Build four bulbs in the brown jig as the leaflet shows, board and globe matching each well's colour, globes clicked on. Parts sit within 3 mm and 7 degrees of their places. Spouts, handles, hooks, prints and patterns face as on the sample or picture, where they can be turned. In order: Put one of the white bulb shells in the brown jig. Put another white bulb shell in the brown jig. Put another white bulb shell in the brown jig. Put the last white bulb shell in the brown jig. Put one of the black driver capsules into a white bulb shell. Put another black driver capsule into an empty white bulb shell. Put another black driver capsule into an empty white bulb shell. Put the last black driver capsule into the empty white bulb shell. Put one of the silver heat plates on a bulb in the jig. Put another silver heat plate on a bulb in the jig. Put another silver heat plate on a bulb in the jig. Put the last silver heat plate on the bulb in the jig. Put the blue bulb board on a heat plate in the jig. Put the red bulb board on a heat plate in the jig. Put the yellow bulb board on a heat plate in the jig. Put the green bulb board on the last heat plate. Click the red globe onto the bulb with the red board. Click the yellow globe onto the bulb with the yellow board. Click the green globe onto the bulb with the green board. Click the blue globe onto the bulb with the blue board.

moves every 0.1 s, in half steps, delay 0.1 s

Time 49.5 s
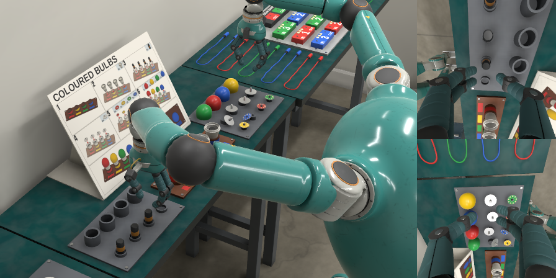C534 R533751722500600500588500453034t500474645i512525647m488525647e606703708 L464759571501600500411501547033t500526645i512475646m488475647e492683503

L499508498501500502500
hold
hold
hold
L500514500t500497500i500502500m500504500
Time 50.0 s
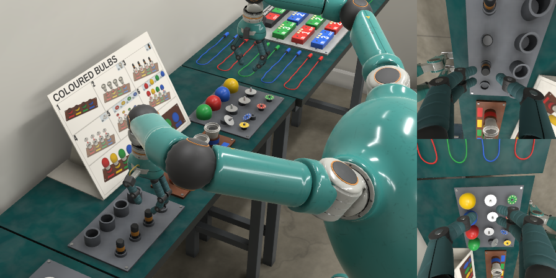C534 R533751723500600500588500453034t500474645i512525647m488525647e606703708 L464761570500600500412500547033t500526645i512475646m488475647e491684502

L500528500t500496500i500504500m500505500
L500530500t500496500m500505500
L498522501t500496500i500504500m500505500
L500512500t500496500i500504500m500505500
L500504500t500496500i500504500m500505500
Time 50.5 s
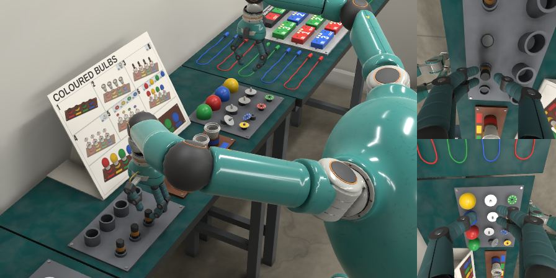C534 R533751723500600500588500453034t500474645i512525647m488525647e606703708 L464767570500600500412500547024t500521645i512479646m488480647e490686503

Lt500496500i500504500m500505500
Lt500496500i500504500m500505500
Lt500496500i500504500m500505500
Lt500496500i500504500m500506499
Lt500501500i500504500m500500499
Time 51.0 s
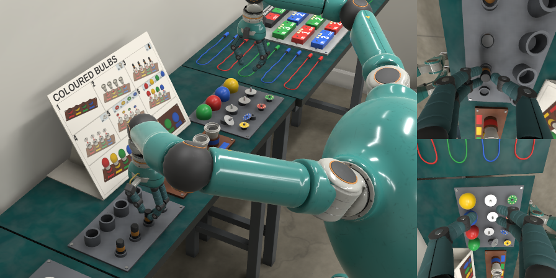C534 R533751723500600500588500453034t500474645i512525647m488525647e606703708 L464768570500600500412500547013t500516645i512485646m488487647e490686503

Li500504500
L500498500t500497499i500501500m500503499
L500484500t500492498i500502499m500506499
L501464502i500501499
L505446515i500503498
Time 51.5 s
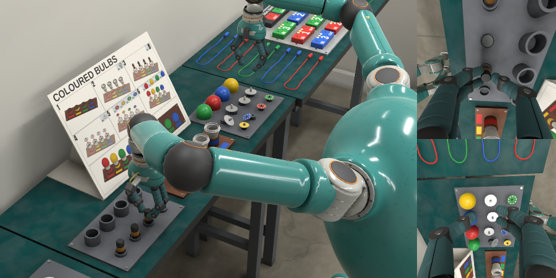C534 R533751723500600500588500453034t500474645i512525647m488525647e606703708 L464765570500600500412500547010t500515646i512487647m488488647e491685502

L515438533t500494498m500506498
L526446556e503468546
L536460576
L539470586
L540478587
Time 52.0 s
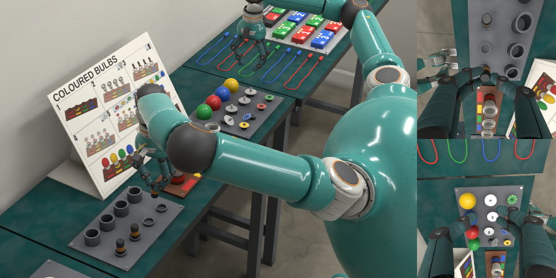C534 R533751723500600500588500453034t500474645i512525647m488525647e606703708 L469752581500600500412500547010t500514646i512487646m488488647e491679511

L543482588
L543484588e510484585
L544486590500500500500
L541488589
L541490589500500500500i500503499m500507497
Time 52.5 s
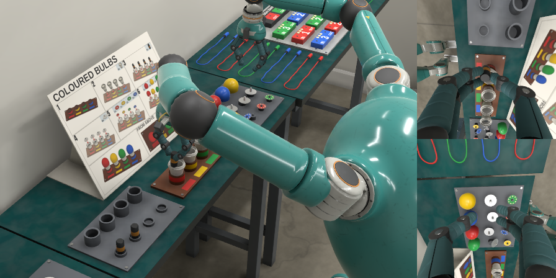C534 R533751723500600500588500453034t500474645i512525647m488525647e606703708 L480747605500600500412500547010t500514646i512487646m488488647e493675532

L541492589
L542496591
L543500588
L539506581
L533512569e530514568
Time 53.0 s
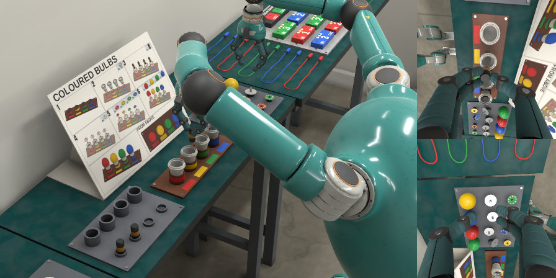C534 R533751723500600500588500453034t500474645i512525647m488525647e606703708 L491746630501600499412501547010t500514646i512487646m488488647e498677556

L520516544m500507497
L510518520t500493497i500504499
L502514504
L498506501
Lm500508497
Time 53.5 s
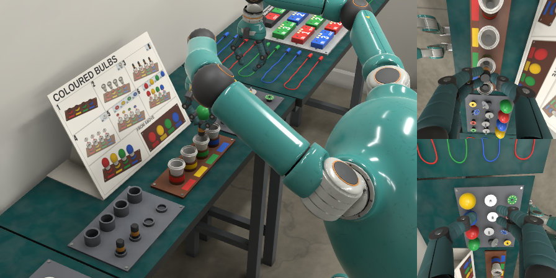C534 R533751723500600500588500453034t500474645i512525647m488525647e606703708 L496750640501600499412501547009t500514645i512487646m488488647e502680566

L500500500
hold
hold
L500512500501500497500t500493497i500505498
L500524500500500496500t500492497
L500528500500500496500m500509496
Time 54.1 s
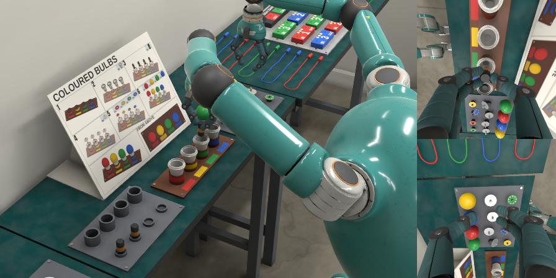C534 R533751723500600500588500453034t500474645i512525647m488525647e606703708 L496751640501600500412501547009t500514645i512487646m488488647e502681566

L498526501500500496500
L500520500
L500516500500500500500
L500510500
hold
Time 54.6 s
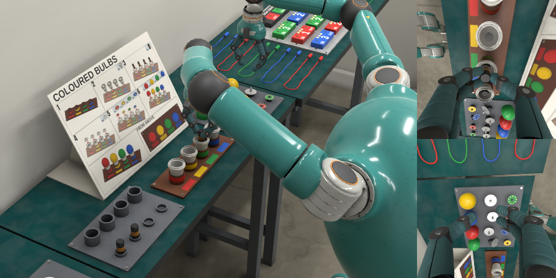C534 R533751723500600500588500453034t500474645i512525647m488525647e606703708 L496757640504600500412504547009t500514645i512487646m488488646e500684567

hold
hold
L500502500t500496499i500502500m500504499
L500504500t500499500i500501500m500501500
Lt500501500i500498500m500499500
L500502500t500503500i500497500m500497500
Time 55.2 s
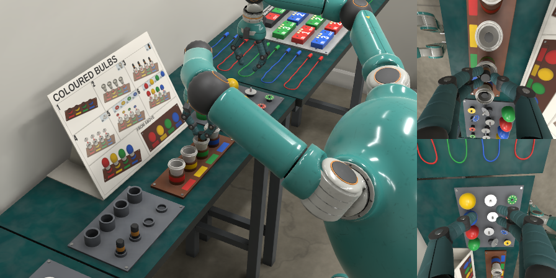C534 R533751723500600500588500453034t500474645i512525647m488525647e606703708 L496758640504600500412503547011t500515646i512487646m488488647e500685567

Lt500504499i500496499m500496499
Lt500508500i500491500m500491500
Lt500508500m500490500
Li500493501
L499484498
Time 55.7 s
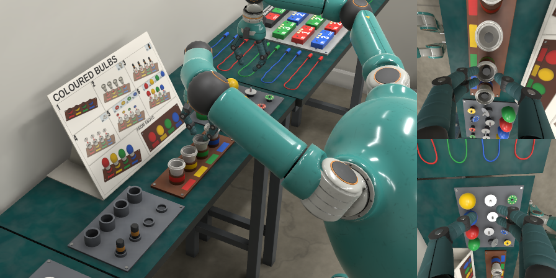C534 R533751723500600500588500453034t500474645i512525647m488525647e606703708 L496758640504600500412503547028t500524646i512478646m488478647e500685567

L497466495
L485462470
L469474435
L456486410
L453492403e472478409
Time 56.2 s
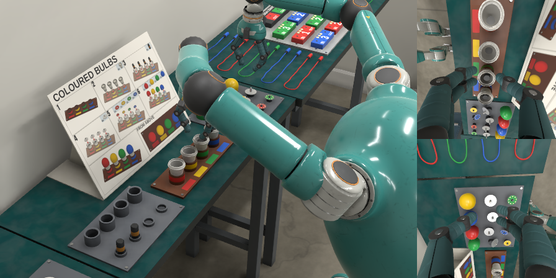C534 R533751723500600500588500453034t500474645i512525647m488525647e606703708 L492751631503600500412503547032t500525646i512476647m488476647e497681559

L454498402
L454500402498500501500
L453504403499500503500
L453504403
L454506402
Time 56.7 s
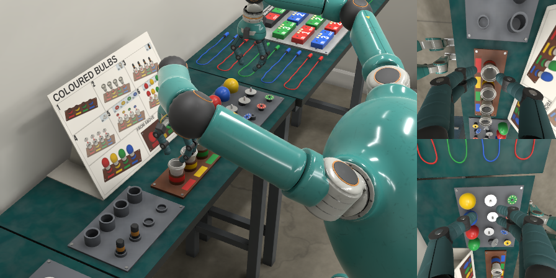C534 R533751723500600500588500453034t500474645i512525647m488525647e606703708 L479751604502600500412502547032t500525646i512476647m488476647e491677534

L454508402498500501500e499504415
L453510403e503506418
L453510403e506510419
L453514403499500503500
L454516405
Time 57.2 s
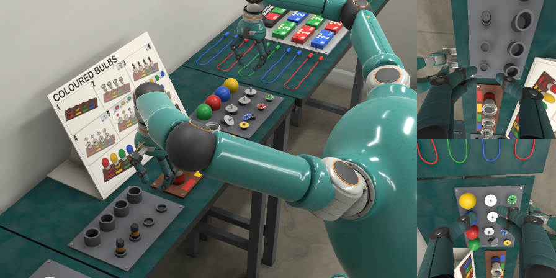C534 R533751723500600500588500453034t500474645i512525647m488525647e606703708 L467753577501600500412501547032t500525646i512476647m488476647e491679510

L456520410
L462526421
L473528447
L486526473
L495518491
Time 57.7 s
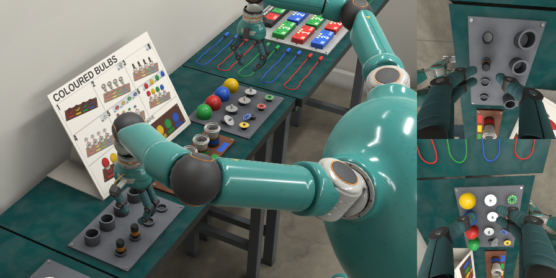C534 R533751722500600500588500453034t500474645i512525647m488525647e606703708 L457760557500600500412500547032t500525646i512476647m488476647e494686494

L499508498
hold
hold
hold
L498514501t500495500i500505500m500505500
L497528499
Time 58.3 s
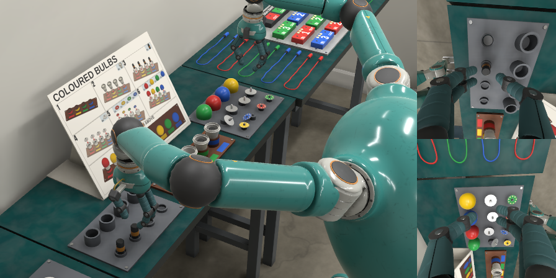C534 R533751723500600500588500453034t500474645i512525647m488525647e606703708 L457762556500600500412500547031t500524646i512476647m488476647e494687493

L497530499t500495500i500505500m500505500
L500522500t500495500i500505500m500505500e498500505
L500512500t500495500i500505500m500505500
Lt500495500i500505500m500505500
L500500500t500495500i500506500m500505500
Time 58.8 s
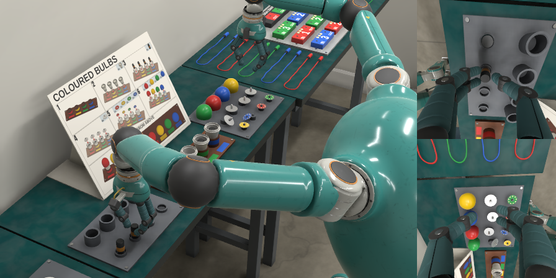C534 R533751723500600500588500453034t500474645i512525647m488525647e605703708 L456768556500600499412500547016t500517646i512483647m488483647e493688494

Lt500495500i500506500m500505500
Lt500499500i500506500m500501500
Lt500497499i500502499m500502499
Lt500494497i500503498m500505498
Lt500491496i500504497m500506497
L500496500t500493497i500504498m500505498
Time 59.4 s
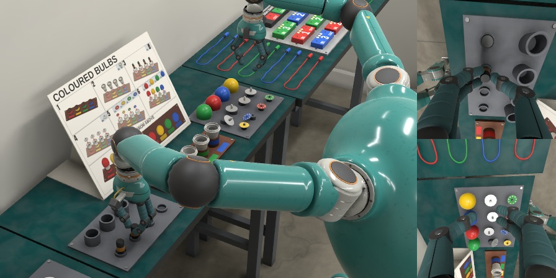C534 R533751723500600500588500453034t500474645i512525647m488525647e606703708 L456768556500600500412500547010t500514646i512488647m488486647e493688494

L501480502
L501460506
L509442522m500506498
L520436544
L531444570i500505498
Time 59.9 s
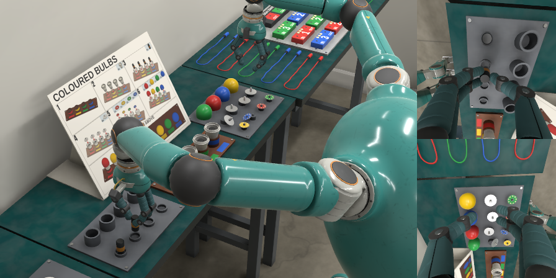C534 R533751722500600500588500453034t500474645i512525647m488525647e606703708 L457760558500600500412500547010t500514645i512488646m488486646e494685494

L539460586t500493497e493468562
L544472594e493468575
L546476598
L546482598
L546484598m500507498
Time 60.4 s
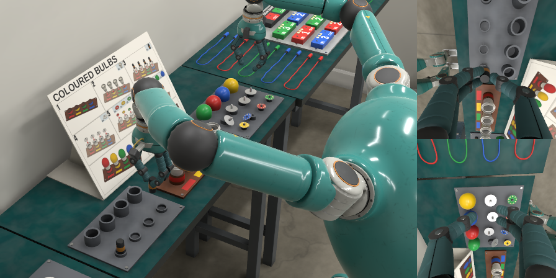C534 R533751723500600500588500453034t500474645i512525647m488525647e606703708 L467749581500600499412500547009t500513645i512488646m488486646e492678511

L545488596t500493497
L546490598500500500500e510488589
L546494598t500492497e515490596
L546496598i500506498
L542502591
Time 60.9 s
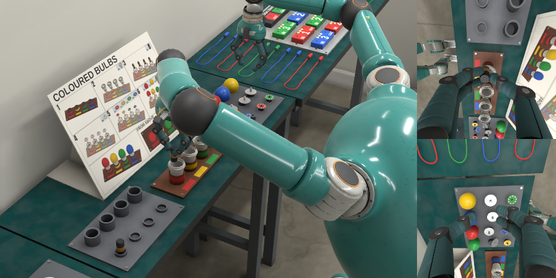C534 R533751723500600500588500453034t500474645i512525647m488525647e606703708 L480746608500600499412501547009t500513645i512488646m488486647e493675536

L536510580m500508497
L525518553
L513522525
L504514507
L501506502
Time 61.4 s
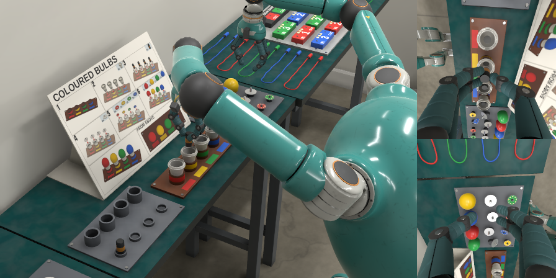C534 R533751723500600500588500453034t500474645i512525647m488525647e606703708 L488749626500600499412501547009t500513645i512488646m488486647e496678552

hold
hold
hold
L497512499501500497500
L498524501502500495500
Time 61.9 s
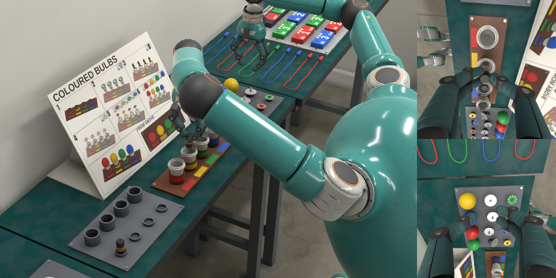C534 R533751723500600500588500453034t500474645i512525647m488525647e606703708 L488750626501600500412501547009t500513645i512488646m488486647e496678553

L498528501502500495500
L499524498
L499520498499500498500
L500518500
hold
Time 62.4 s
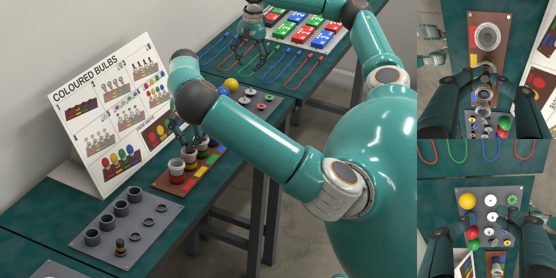C534 R533751723500600500588500453034t500474645i512525647m488525647e606703708 L488757626504600500412504547009t500513645i512488646m488486647e494682553

hold
hold
L500502500t500496499i500503499m500504499
L500506500t500501500i500501500m500501500
Lt500501500i500498500m500498500
Lt500502500i500497500m500497500
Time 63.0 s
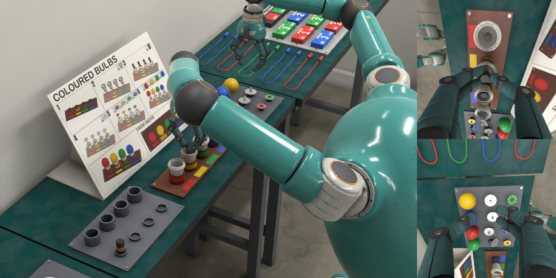C534 R533751723500600500588500453034t500474645i512525647m488525647e606703708 L488758626504600500412504547010t500514646i512488646m488486647e494683553

Lt500503500i500496500m500496500
Lt500508500i500491500m500492500
Lt500509500i500490500m500492500
hold
L499488498
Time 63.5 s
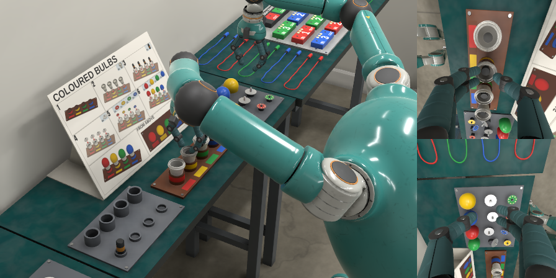C534 R533751723500600500588500453034t500474645i512525647m488525647e606703708 L488758626504600500412504547026t500522646i512480646m488478647e493683553

L499470498
L488462477t500501500e502476474
L473470442
L459484415500500500500
L454492405
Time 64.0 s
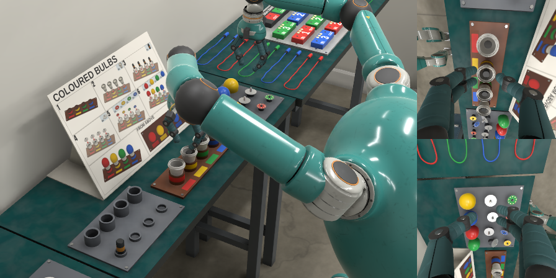C534 R533751723500600500588500453034t500474645i512525647m488525647e606703708 L485752620504600500412503547033t500526646i512475647m488475647e493679547

L454498402
L455500404499500503500
L455502404e498498413
L455504404e502502416
L454506402e503508418
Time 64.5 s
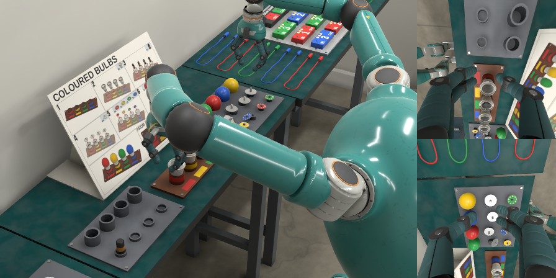C534 R533751723500600500588500453034t500474645i512525647m488525647e606703708 L472751591502600500412502547033t500526646i512475647m488475647e491678517

L454508405498500501500
L454508405499500503500
L455510404
L455514404
L454518405
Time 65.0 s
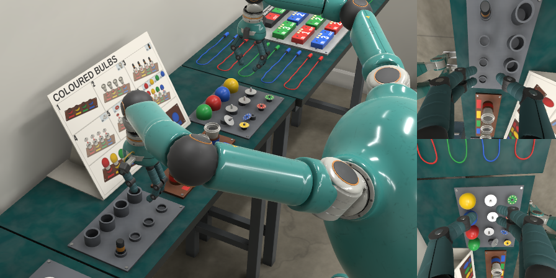C534 R533751723500600500588500453034t500474645i512525647m488525647e606703708 L461753567501600500412501547033t500526646i512475647m488475647e493682500

L456520410499500503500e517516446
L461524419
L473526442
L485526470
L494520488
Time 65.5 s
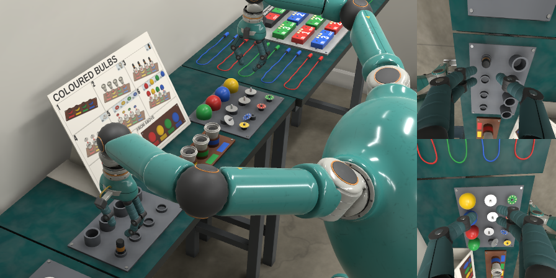C534 R533751722500600500588500453034t500474645i512525647m488525647e606703708 L450759545500600500412500547033t500526646i512475647m488475647e497688487

L498510496500500500500
hold
hold
hold
L498514501t500494500i500505500m500506500
L498526501
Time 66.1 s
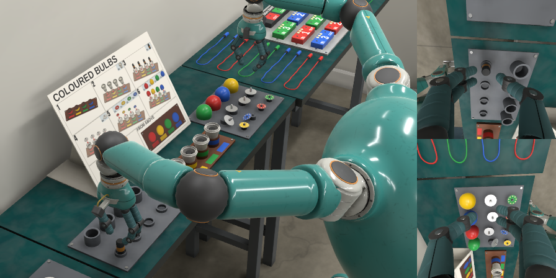C534 R533751723500600500588500453034t500474645i512525647m488525647e606703708 L449762543500600500412500547033t500526646i512475647m488475647e497689486

L498530501i500505500m500506500
L500524500t500494500i500505500m500506500
Lt500495500i500505500m500506500
L500502500t500495500i500505500m500506500
Lt500494500i500505500m500506500
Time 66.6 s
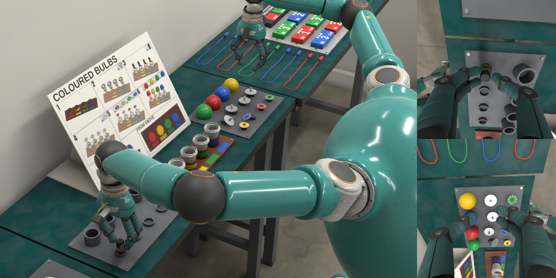C534 R533751723500600500588500453034t500474645i512525647m488525647e606703708 L449767543500600500412500547015t500516646i512483647m488485647e495690487

Lt500494500i500505500m500506500
Lt500500499i500505500m500501499
Lt500496498i500502499m500504498
L500502500t500493497i500504498m500506497
Lt500490496m500507497
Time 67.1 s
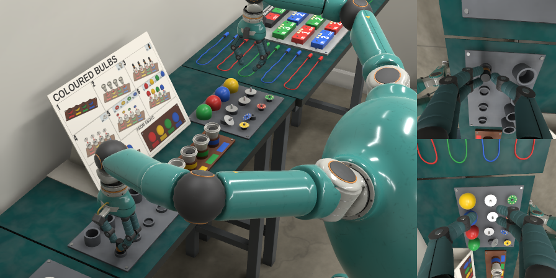C534 R533751723500600500588500453034t500474645i512525647m488525647e606703708 L449767543500600500412500547011t500515646i512487647m488487647e495690487

L500498500t500492497m500506498
L500480500
L500460504i500505498
L508442521
L519436542e501472520
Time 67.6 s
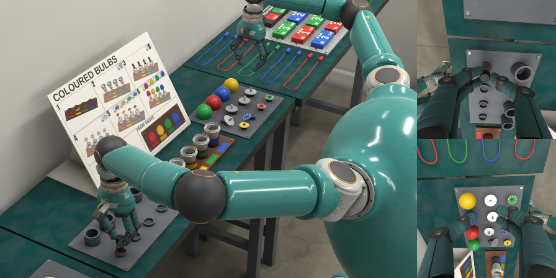C534 R533751723500600500588500453034t500474645i512525647m488525647e606703708 L449763543500600500412500547010t500514645i512486647m488487647e496689487

L532444567m500507498e495468539
L539458586e489470553
L544470594e486474561
L545476596e487474567
L546482595
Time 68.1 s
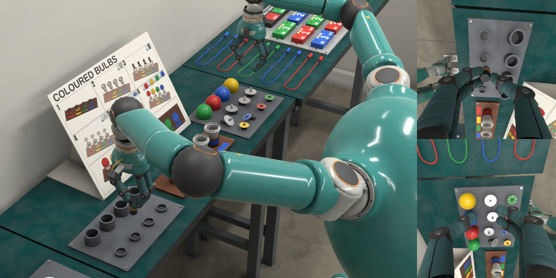C534 R533751723500600500588500453034t500474645i512525647m488525647e606703708 L457750562500600500412500547009t500514646i512487646m488487647e494682497

L546482598t500492497
L546486598i500505498m500507497
L546490598
L545494596500500500500e502484587
L544498594e507486588
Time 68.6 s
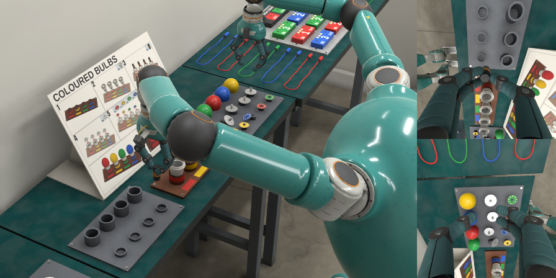C534 R533751723500600500588500453034t500474645i512525647m488525647e606703708 L470746589500600500412500547009t500514645i512487646m488488647e491677518

L542502591t500491497i500506498
L536510580
L525516553
L512520523m500508497
L503514505
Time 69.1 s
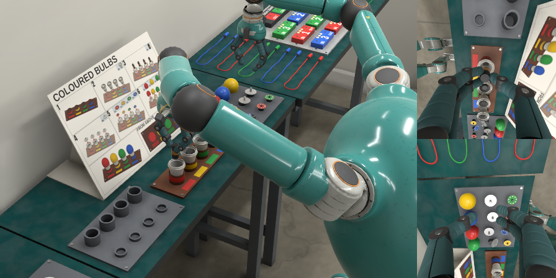C534 R533751723500600500588500453034t500474645i512525647m488525647e606703708 L480748611500600499412500547009t500513646i512487646m488487647e493676538

L501508502
hold
hold
hold
L497512499499500498500
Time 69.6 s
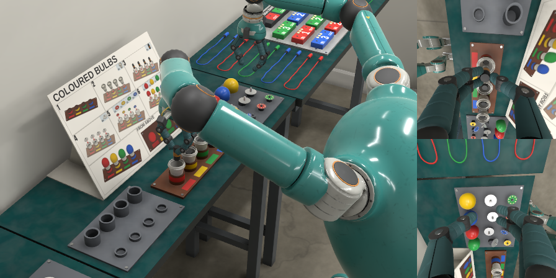C534 R533751723500600500588500453034t500474645i512525647m488525647e606703708 L480750612500600500412500547009t500513646i512487646m488487647e492677539

L497524499
L498530501497500499500
L500526500
L500522500
L500518500
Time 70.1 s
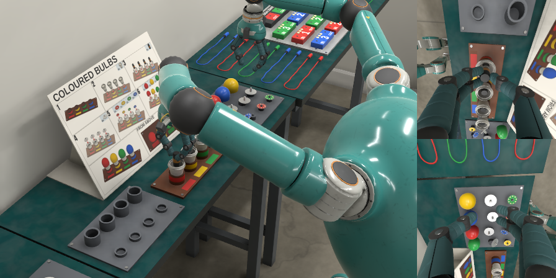C534 R533751723500600500588500453034t500474645i512525647m488525647e606703708 L480755612501600498412502547009t500513646i512487646m488487647e491680540

hold
hold
hold
L500502500t500495498i500503499m500504499
L499506498t500501500i500501500m500501500
Lt500502500i500498500m500499500
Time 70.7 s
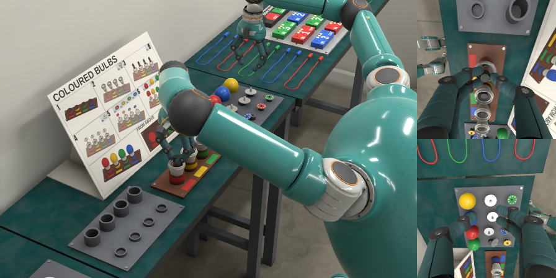C534 R533751723500600500588500453034t500474645i512525647m488525647e606703708 L480758612501600498412502547009t500514646i512487646m488487647e491681541

L500502500t500503500i500497500m500497500
Lt500503500i500496500m500496500
Lt500506500i500493500m500492500
Li500495500m500494500
Li500497500
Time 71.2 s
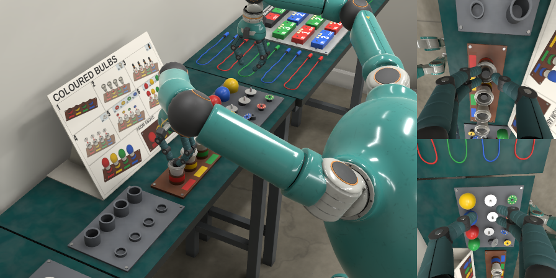C534 R533751723500600500588500453034t500474645i512525647m488525647e606703708 L480758612501600498412502547019t500519646i512482647m488483647e491681541

Lm500499499
hold
hold
R504516495t500504500i500495500m500495500 L495490489
R506534490 L488478477
